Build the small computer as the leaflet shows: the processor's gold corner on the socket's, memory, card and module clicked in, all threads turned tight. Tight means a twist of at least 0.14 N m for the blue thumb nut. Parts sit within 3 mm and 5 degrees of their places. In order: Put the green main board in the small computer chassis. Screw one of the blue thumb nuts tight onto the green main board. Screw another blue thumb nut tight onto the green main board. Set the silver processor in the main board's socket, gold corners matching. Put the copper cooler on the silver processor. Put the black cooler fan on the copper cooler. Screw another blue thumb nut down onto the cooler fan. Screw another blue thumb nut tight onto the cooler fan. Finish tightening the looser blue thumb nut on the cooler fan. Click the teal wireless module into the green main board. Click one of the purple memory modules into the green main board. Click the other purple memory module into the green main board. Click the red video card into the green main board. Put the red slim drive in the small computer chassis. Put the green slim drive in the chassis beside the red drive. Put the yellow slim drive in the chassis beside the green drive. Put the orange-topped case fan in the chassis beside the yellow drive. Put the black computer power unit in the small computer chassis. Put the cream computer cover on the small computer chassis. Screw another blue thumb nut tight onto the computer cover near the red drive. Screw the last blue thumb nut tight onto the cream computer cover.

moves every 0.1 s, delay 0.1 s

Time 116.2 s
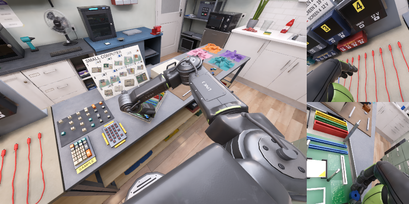C548 R490630338500600500594500533012t514529624i524557625m506558625r490540560l479540554e532550336 L356584244501600500589499455096t515512623i521394624m504394625r487393622l472396602e384578169 E472548

R501499499500552500500l500500498
R501499499500551500500
R501499499500551501500t503514496m500492496r500501498l500501498
R501499499500552501500
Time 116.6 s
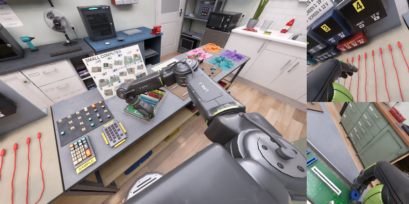C548 R490630337501600500589499455012t514530623i524557625m506558625r490540558l479540552e532553336 L356584244500600500589500455096t515512623i521394624m504394625r487393622l472396602e384577169 E472548

R500499499500552500500
R500499500500551500500r499501499l500501499e523504501
R500499500501551501500
R500499500501551501500
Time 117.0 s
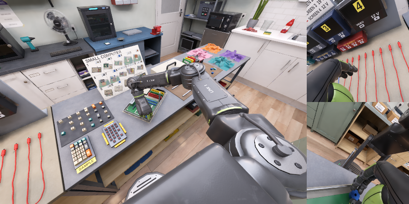C548 R490631337501600500531500405012t515530624i524557625m506558625r490541556l478541551e542557336 L356585244500600500589500455096t515512623i521394624m504394625r487393622l472396602e384578169 E472548

R500499500500552501500r500502500
R500498501500551501500
R500498501501551500500
R500499501501551500500
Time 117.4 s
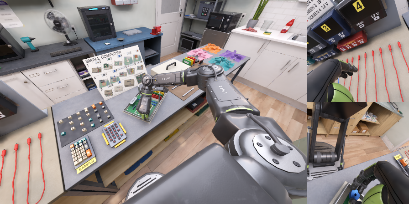C548 R489631337502600499454500411012t515530624i524557625m506558625r490543556l478542551e560557335 L356585244500600500589500455096t515512623i521394624m504394625r487393622l472396602e384578169 E472548

R501499501501549501500
R501498501501542501500
R501498501501529501500
R501498501501513501500
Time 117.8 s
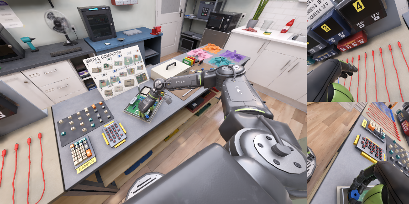C548 R489631337502600499411501455012t515530624i524557625m506558625r490543556l478542551e574555331 L356585244500600500589500455096t515512623i521394624m504394625r487393622l472396602e384578169 E472548

hold
hold
Rt501510497i498493497m499494497
R501498500501496501500t500504499i499498499m500498499
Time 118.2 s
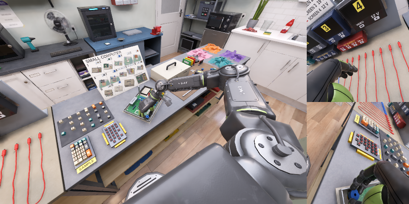C548 R489631337501600499409501458013t516530624i524558625m506558625r490543556l478542551e575555331 L356585244500600500589500455096t515512623i521394624m504394625r487393622l472396602e384578169 E472548

R501499500501485501500t500499500i500501500m500501500
R501499500501472500500t500497500i500503500m500504500
R501499499501459500500t499495500i500504500m500505500
R501499498500450500500t499494500i500508499m500509500r500498503l500499503
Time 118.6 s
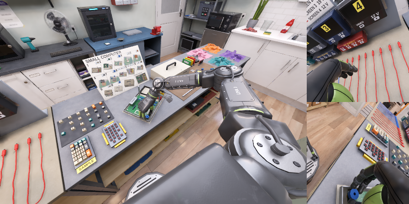C548 R489631338500600500432500427020t516527624i525562625m506562625r490543556l478542551e567557333 L356585244500600500589500455096t515512623i521394624m504394625r487393622l472396602e384578169 E472548

R502499498500448499500t499498501i499507500r500499503
R502499498500447500500t499501500i499504500m500504500r500498506l501498506
R502499498501447500500r500499505l501499503
R502500499501447499500t500501500r500500504l500500502
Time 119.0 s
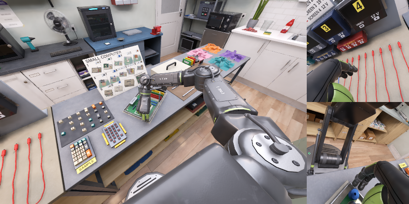C548 R490631337500600500504500400028t515525624i524568625m506568625r490541562l479539556e549559336 L356585244500600500589500455096t515512623i521394624m504394625r487393622l472396602e384578168 E472548

R502500500501446499500r500500502l500500502
R502499500501447499500r500500502
R503499500500448499500e474490498
R503499500500447500500r500500502l500500502
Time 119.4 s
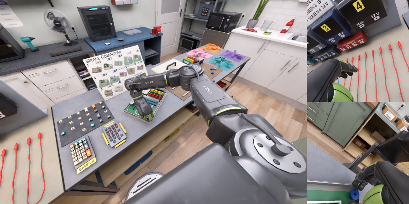C548 R490631337500600500575500434027t515525624i524568625m506568625r490541565l478539558e535557336 L356585244500600500589500455096t515512623i521394624m504394625r487393622l472396602e385578168 E472548

R502499500501447500500e481480499
R502500500501448500500
R502499500501448499500
R501498501500448500500l501500500e497482499
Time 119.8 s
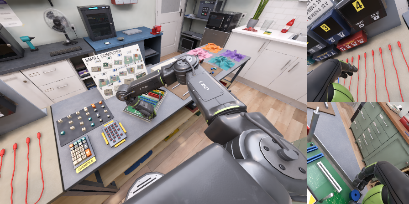C548 R490629338500600500600500510027t515525624i524568625m506568625r490541566l478539559e531548336 L356583244501600500589500455096t515512623i521394624m504394625r487393622l472396602e384577169 E472548

R501500501500449500500
R501499501500448500500e514490502
R501499500500449500500
R501499500500449500500
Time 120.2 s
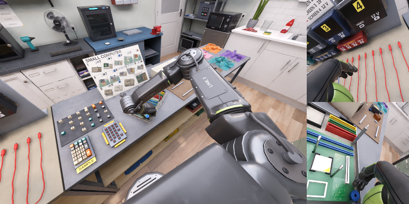C548 R490630338500600499563501578027t515525624i524568625m506568625r490541566l479539559e536543336 L356584244500600500589500455096t515512623i521394624m504394625r487393622l472396602e384578169 E472548

R501500500500448500500
R500499500500449501500e542501500
R500499499500455501500e548509499
R501499500501464501500e542508497
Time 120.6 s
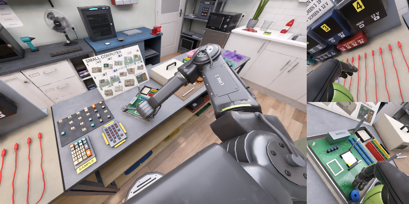C548 R489630338500600499492501600027t515525624i524568625m506568625r490541566l479539559e552541336 L356584244501600500589499455096t515512623i521394624m504394625r487393622l472396602e384578169 E472548

R501499500501479501500
R501499500
R501499501500500500500
hold
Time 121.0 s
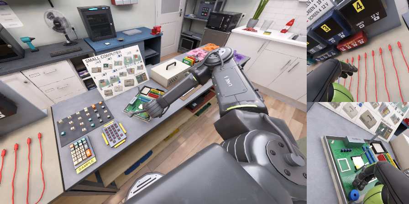C548 R489630338500600500473500596027t515525624i524568625m506568625r490541566l479539559e558542336 L356584244500600500589500455096t515512623i521394624m504394625r487393622l472396602e384578169 E472548

R501499500
Rt500505500i500496500m500496500
hold
R502500500500501500500i500496500m500496500
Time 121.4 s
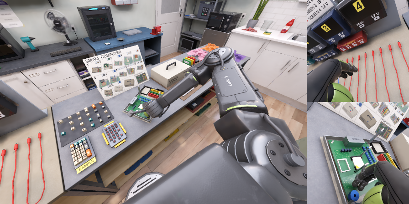C548 R489630338500600499474501596022t515528625i524565625m506565625r490541566l479539559e558542336 L356584244500600500589500455096t515512623i521394624m504394625r487393622l472396602e384578169 E472548

R501500500500502500500t500499500i500496500m500496500
R501499501i500496501m500496501
R501499501500501501500i500496500m500496500
R501499500500501501500i500495500m500495500
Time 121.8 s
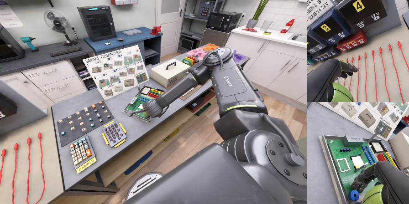C548 R489630338500600499476501597019t515526625i524560626m506561625r490541566l479539559e558542336 L356584244501600500589499455096t515512623i521394624m504394625r487393622l472396602e384578169 E472548

R502499499500502500500i500494500m500495500
R502499499500504500500i500495500m500495500
R501500499500514500500i500499499m500495500
R501500499500526500500t500505499i499496498m500498499
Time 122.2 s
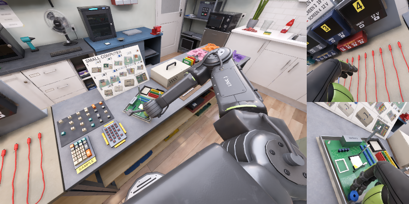C548 R489630338500600499487501599016t515525625i524557626m506556626r490541566l479539559e555543336 L356584244500600500589500455096t515512623i521394624m504394625r487393622l472396602e384578169 E472548

R502500499500538500500t501512498i499493498m500496498r500500498l500500499
R502500499500548500500t503519495i498491497m499493496r500500497l500500497
R501499498500552500500t503520495i498490497m499492496
R501499498500553500500t504520495m499491496r500500497l501500497e469513499
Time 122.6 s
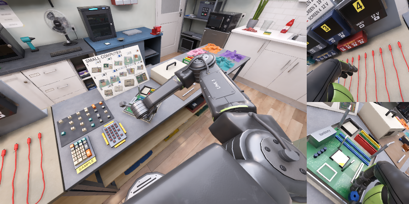C548 R490630338499600500552500585013t513528624i524556626m506556625r490541564l479540557e542550337 L356584244500600500589500455096t515512623i521394624m504394625r487393622l472396602e384578169 E472548

R501500499499551500500i498489497r500500497e471501498
R501499499500552500500t505519494i497489496l501501498e472496497
R501499499500553500500r500500497l500500498e478496497 Le500499500
R500500499500552500500e487500498
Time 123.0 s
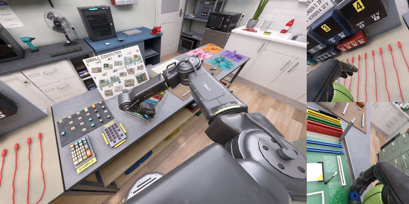C548 R490631338500600500597500523012t513528624i524556626m506556626r490541561l479540554e532550336 L356585244500600500589500455096t515512623i521394624m504394625r487393622l472396602e384578169 E472548

R500499500500552500500m500491495r500500497l500500498
R500499500500552501500
R500499500500553501500
R500499501500553501500t505518495r500501498l500501499e513507502
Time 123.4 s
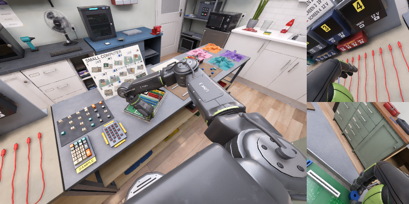C548 R490630337501600500585499447013t514529624i524557626m506556625r490540558l479540552e533554336 L356584244500600500589500455096t515512623i521394624m504394625r487393622l472396602e384577169 E472548

R500499501500553501500
R500499501501553501500
R500499502501553501500i497487495r499501499l500501499
R500499502500553501500
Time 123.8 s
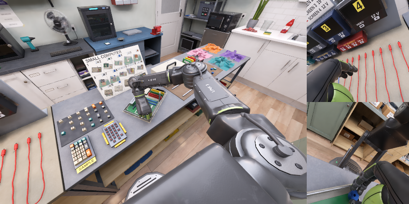C548 R490630337501600500522500402013t515529624i524557626m506556625r490542556l478541551e544556337 L356584244501600500589500455096t515512623i521394624m504394625r487393622l472396602e384577169 E472548

R501499502500553501500
R501499503501553501500
R501499503501552501500
R502499503500552501500
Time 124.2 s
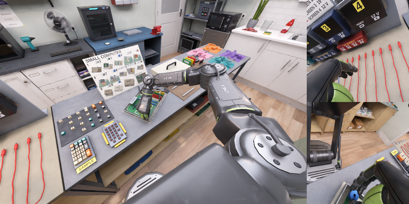C548 R489630337502600500446501416013t515529624i524557626m506556625r490542556l478542551e563556335 L356584244501600500589500455096t515512623i521394624m504394625r487393622l472396602e384577169 E472548

R502499503500546501500
R502499502501538501500
R502499501501523501500
hold
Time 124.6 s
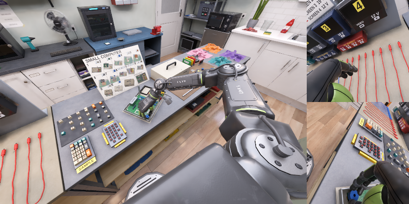C548 R489630337501600499410500456013t515528624i524557626m506556625r490542556l478542551e575554331 L356584244501600500589500455096t515512623i521394624m504394625r487393622l472396602e384577169 E472548

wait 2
Rt503514497i498490497m499493497r500501500
Rt501505499i499497499m500498499
Rt500499500i500501500m500501500r500499500
Rt500497500i500503500m500503500r500499500
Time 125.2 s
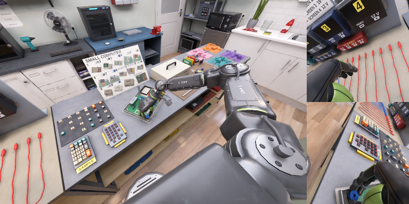C548 R489630337501600499410500457015t514528625i524558627m506557626r490542556l478542551e575554331 L356584244500600500589500455096t515512623i521394624m504394625r487393622l472396602e384577169 E472548

R502499501t500495500i500505500m500504500
Rt501493500i500512499m500511499r500500503l500498504
Rt501498500i500512498r500499503l500499503
Rt500502500i499506499m500506500r500499507l501498506
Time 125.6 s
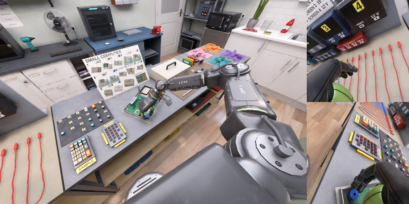C548 R489630338501600499410500457031t515522625i524569626m506567625r490541559l478540553e575553331 L356584244500600500589500455096t515512623i521394624m504394625r487393622l472396602e384577169 E472548

R501499499500498500500t500504500i499500500l501499504
R501499499500490500500m500499500l500500503
R501500499500480500500i500498500r500500502l500500502
R501500499500469500500r500500502
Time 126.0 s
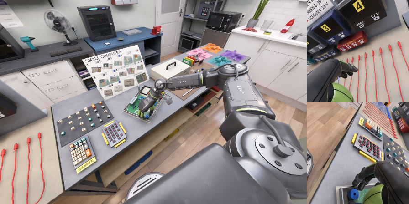C548 R489630338501600500418500443028t515525625i523569626m506568625r490540564l478540558e572555332 L356584244500600500589500455096t515512623i521394624m504394625r487393622l472396602e384577169 E472548

R501499499500463500500r500500502
R501499499500460500500l501500501
R501499499500460500500
R501499498500464500500
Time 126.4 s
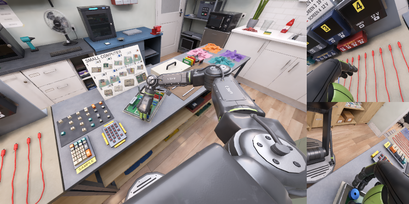C548 R489630337500600500463500407027t515526625i524568625m506568625r490540566l479539559e559558335 L356584244500600500589500455096t515512623i521394624m504394625r487393622l472396602e384577169 E472548

R501499499500471499500
R502499500500484499500
hold
hold
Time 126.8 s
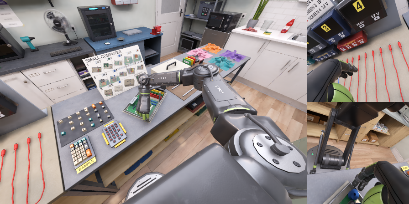C548 R490630337501600499490499400027t515526625i524568625m506568625r490540566l479539559e552558336 L356584244501600500589500455096t515512623i521394624m504394625r487393622l472396602e384577169 E472548

hold
Rt500506500i500495500m500495500
hold
Rt500506500i500495500m500495500
